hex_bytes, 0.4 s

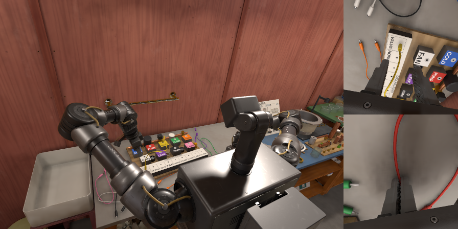R 446 908 916, -16 98 -14, 64 0 -76, 3. L -128 712 783, 22 97 12, -48 0 88, 40. Camera 922, 4 51 86, 100 -7 0

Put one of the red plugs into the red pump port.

7E37FC7CC7FD7ED7FDFFF8187FD7C07F07D67C9A26
